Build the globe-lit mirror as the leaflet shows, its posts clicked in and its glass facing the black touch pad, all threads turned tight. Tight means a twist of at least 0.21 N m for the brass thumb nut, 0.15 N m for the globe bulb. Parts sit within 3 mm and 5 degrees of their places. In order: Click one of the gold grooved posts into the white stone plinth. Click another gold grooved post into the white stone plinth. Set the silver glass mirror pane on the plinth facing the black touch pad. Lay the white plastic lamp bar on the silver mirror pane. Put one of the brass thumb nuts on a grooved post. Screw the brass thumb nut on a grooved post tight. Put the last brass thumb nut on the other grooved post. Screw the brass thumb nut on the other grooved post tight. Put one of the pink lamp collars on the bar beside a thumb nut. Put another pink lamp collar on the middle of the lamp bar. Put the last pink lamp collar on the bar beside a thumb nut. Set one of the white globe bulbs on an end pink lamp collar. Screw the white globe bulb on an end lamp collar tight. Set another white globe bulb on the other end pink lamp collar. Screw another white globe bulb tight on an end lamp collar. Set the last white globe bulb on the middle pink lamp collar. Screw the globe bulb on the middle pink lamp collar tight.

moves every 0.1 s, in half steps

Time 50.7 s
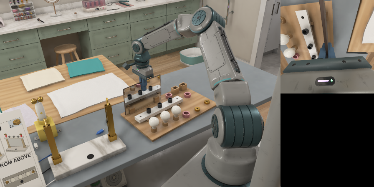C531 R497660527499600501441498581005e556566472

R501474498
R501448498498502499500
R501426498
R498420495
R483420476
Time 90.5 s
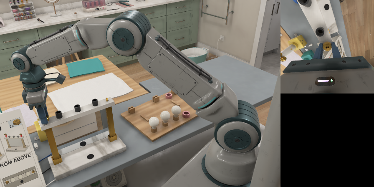C531 R409632432498600499522499402026e491551409

hold
hold
hold
R500502500501448498510
R502504501501398498500
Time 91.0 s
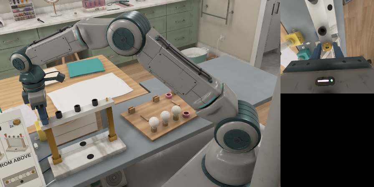C531 R409632432499600499545500411036e491551410

R501504503500380500500
R502502501499382502500
R500500500500382500500
R500498500500380500500
R500500500498380499500
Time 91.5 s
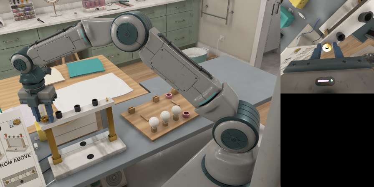C531 R409632432499600500600501501036e493552416

R500500500498380499500e506508532
R500498500500380500500
R500498500500382500500
R500500500500382500500
R500500500500380500500
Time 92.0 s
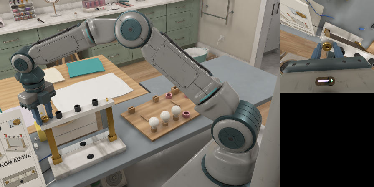C531 R409632432499600500544500590036e495553423

R500500500500380500500
R500498500500382500500e505516531
R500500500500382500500
R499500502500380500500
R500498500500380500500
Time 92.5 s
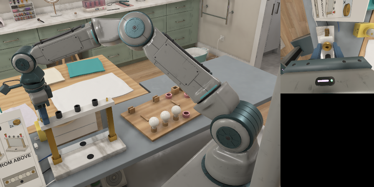C531 R409632432499600500439499580036e496557430

R500500500500380500500
R500500500500380500500
R500500500500382500500
R501498498500382500500e501520525
R500498500500380500500
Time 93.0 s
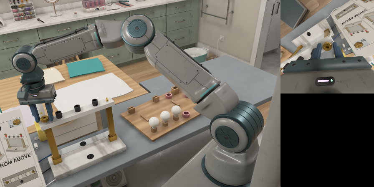C531 R409632432499600499402499481036e497561437

R500500500500380500500
R500500500500398500486
R501500498500480500500
R500500500500568500500e500492491
R500500500500612500500
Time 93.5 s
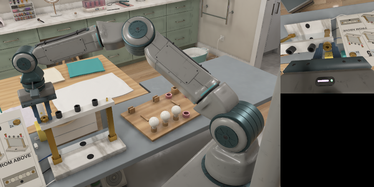C531 R409632432499600499407499464027e497563439

R500502500500620500500
R500504500500620500500
R502504501500620500500e496484480
R502506501501622498500
R502506501501622498500
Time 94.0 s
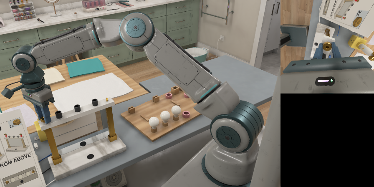C531 R409632432499600500427499568027e496558433

R500506500500620500500
R502506501500620500500
R502506501500620500500e495490479
R502506501500620500500
R502506501498620499500
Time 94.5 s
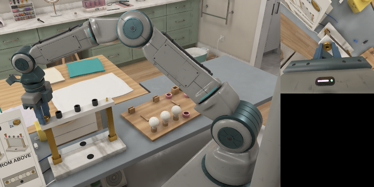C531 R409632432499600500529501596027e495554426

R502506501499622497500
R500506500501622498500
R500506500501620498500
R502506501500620500500
R502506501500620500500e496496480
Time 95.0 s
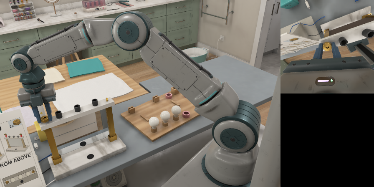C531 R409632432499600499599501516027e493552418

R502506501501620498500
R502504501501620498500
R502504501501620498500
R502504501500620500500
R502504501500622500500
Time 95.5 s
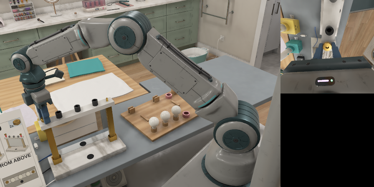C531 R409632432499600499567500425027e492551412

R502504501500614500500
R500504500501570498500
R500504500501526498500
hold
R502504501
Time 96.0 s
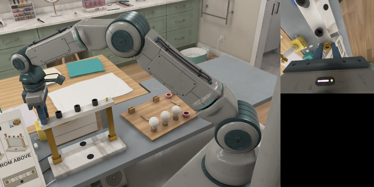C531 R409632432499600499518499402027e491551408

R502504501500490500510
R502504501500450500509
R500504500500404500500e506500528
R500500500500382500500
R502498501500380500500
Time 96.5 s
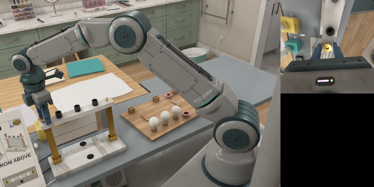C531 R409633432499600499577500436036e492551412

R500500500500380500500
R500500500500380500500
R500500500498380499500
R500498500498380499500
R500498500500380500500e507508530
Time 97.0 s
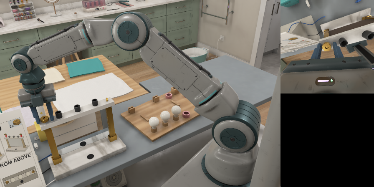C531 R409632432499600499591501540036e493552419

R500498500500380500500
R500500500500380500500
R500500500500380500500
R501500498500380500500
R500498500500382500500
